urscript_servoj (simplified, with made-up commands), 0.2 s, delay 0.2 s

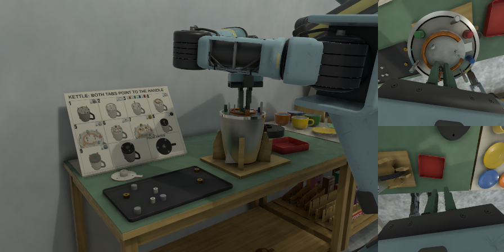R joints 129 69 -80 122 -74 106 -125, 393 -329 297, -1 0 -100, 1 -100 0, 16. L joints 122 17 -88 104 96 -92 47, 434 17 213, -1 0 -100, -64 -77 1, 12. Torso joints 405. Base. Camera -159 874 395, 69 -68 -23, -70 -71 0
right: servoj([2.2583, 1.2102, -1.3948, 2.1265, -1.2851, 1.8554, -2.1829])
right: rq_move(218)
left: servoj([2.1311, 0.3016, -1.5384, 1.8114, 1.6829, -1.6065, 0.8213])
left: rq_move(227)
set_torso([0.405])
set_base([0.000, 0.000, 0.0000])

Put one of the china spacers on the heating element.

right: servoj([2.2576, 1.2087, -1.3954, 2.1237, -1.2860, 1.8554, -2.1843])
left: servoj([2.1202, 0.3017, -1.5442, 1.8117, 1.6705, -1.6001, 0.8206])
left: rq_move(236)
